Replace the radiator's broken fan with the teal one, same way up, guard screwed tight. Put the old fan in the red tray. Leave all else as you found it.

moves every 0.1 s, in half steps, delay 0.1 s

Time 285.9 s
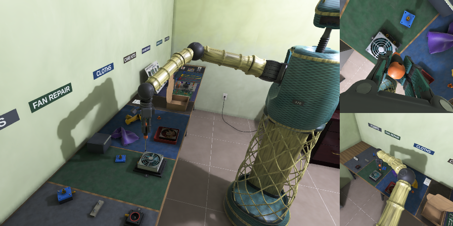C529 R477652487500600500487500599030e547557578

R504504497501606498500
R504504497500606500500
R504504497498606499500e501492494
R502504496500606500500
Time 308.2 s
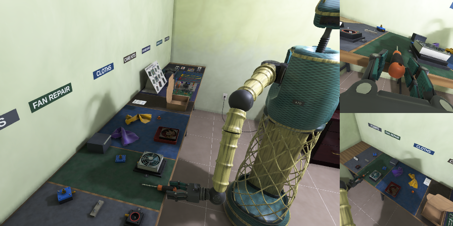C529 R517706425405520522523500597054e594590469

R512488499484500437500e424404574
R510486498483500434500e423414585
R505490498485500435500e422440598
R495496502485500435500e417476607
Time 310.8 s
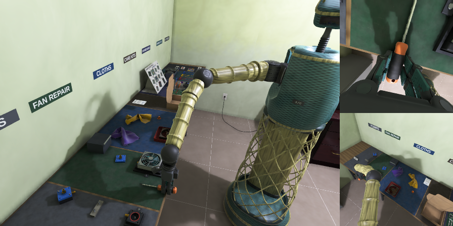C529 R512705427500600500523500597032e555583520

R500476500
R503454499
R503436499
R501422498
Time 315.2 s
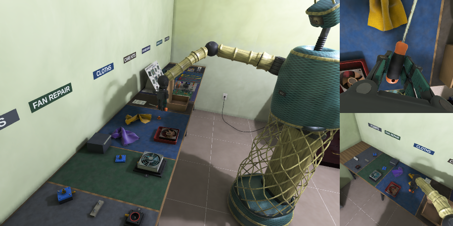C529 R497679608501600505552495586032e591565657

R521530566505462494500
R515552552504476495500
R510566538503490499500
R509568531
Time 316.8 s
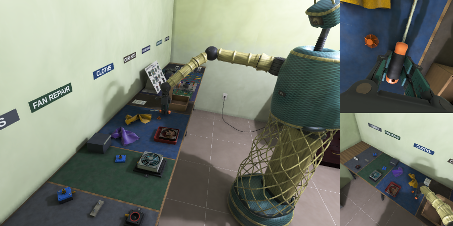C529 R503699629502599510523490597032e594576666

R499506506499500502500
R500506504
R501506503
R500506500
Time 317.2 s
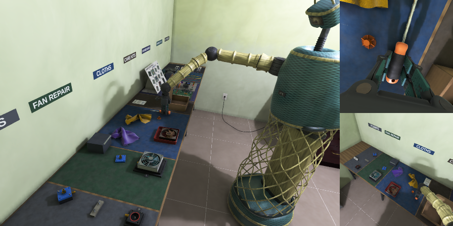C529 R503701631502600509523490597032e594577667

R500508500
R501508498
R501508498
R501508498
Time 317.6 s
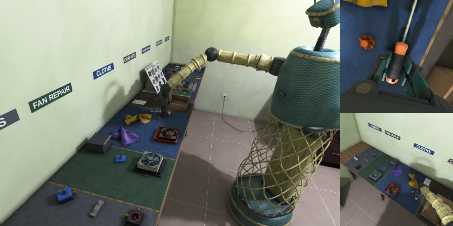C529 R503703631502600509523490597032e594578666

R501508498
R501506498
R500506500
R500498500
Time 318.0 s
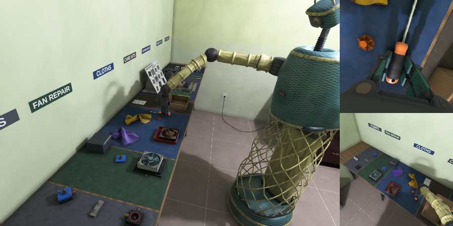C529 R503704631502600509523490597032e593579665

R502498501
hold
hold
hold
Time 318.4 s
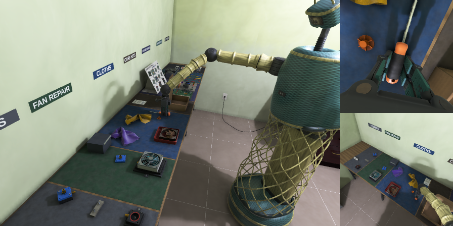C529 R503704631502600509523491597032e593579666

R501498498
R501498498500500500518
hold
hold
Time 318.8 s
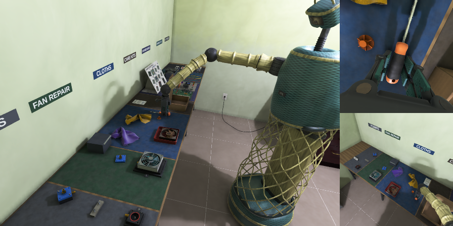C529 R503704631502600509523490597046e593579666

hold
R500496500
R501484498
R500468496
R499444493
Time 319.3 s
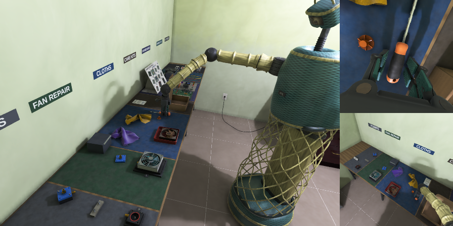C529 R503703631502600509523490597050e594578666

R501424489
R506416483e514454518
R513418473498500499520e515460520
R519424460496500500500
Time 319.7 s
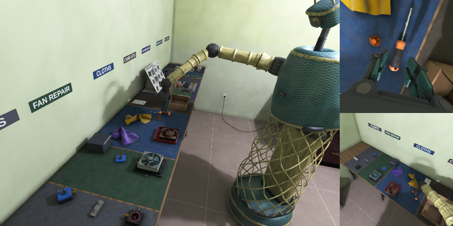C529 R503689629501600509523491597050e596569669

R527428449493500501500
R536434440493500501500
R538438436491500500500
R536444440492500498500e513472511
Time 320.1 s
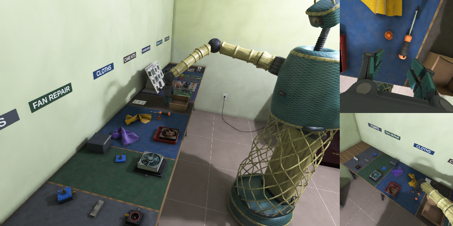C529 R508674619500600505523495597070e599560673

R530456452494500499500e511480510
R520470468e508484506
R511484481e504492502
R505492489498500499500
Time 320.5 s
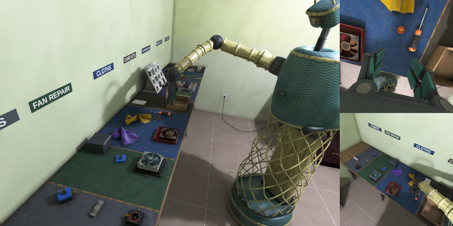C529 R515664609500600501523499597070e602554675

hold
hold
hold
hold
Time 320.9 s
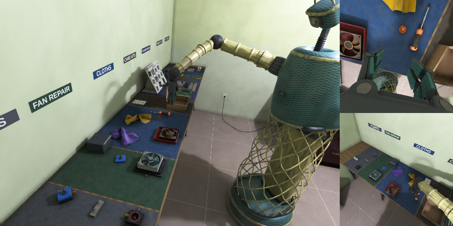C529 R515663608500600500523500597070e602554675

hold
hold
hold
hold
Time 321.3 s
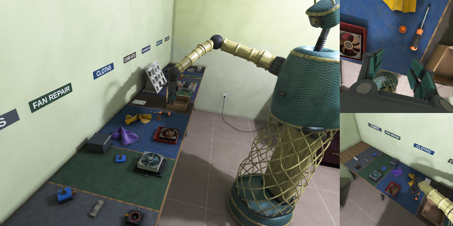C529 R515663608500600500523500597070e602554675

hold
hold
hold
hold
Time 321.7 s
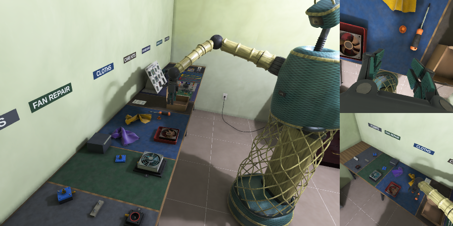C529 R515663608500600500523500597070e602554675

done
